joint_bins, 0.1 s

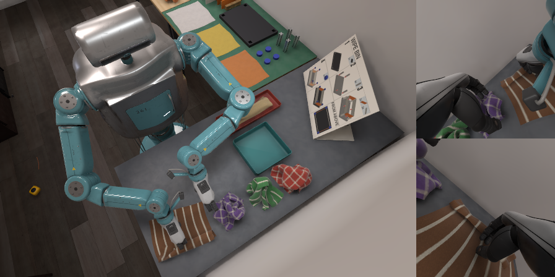R joints 67 28 -72 85 21 -68 68, 638 -150 777, 11 -1 -99, 99 -12 11, 14, tips 15 33 124, 21 62 126, 4 62 125. L joints 90 14 -88 92 40 -82 81, 583 7 881, 5 0 -100, -100 -1 -5, 60, tips 15 -9 125, 21 -84 126, 4 -84 125. Torso joints 235. Base. Camera 757 -40 1781, -40 19 -90, 51 86 -5

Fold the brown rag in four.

129 127 128 127 131 127 126 62 128 128 128 128 127 128 128 128 128 128 128 128 128 128 128 128 159 128 128 128 128 128 128 128 128 128 128 128 128 128
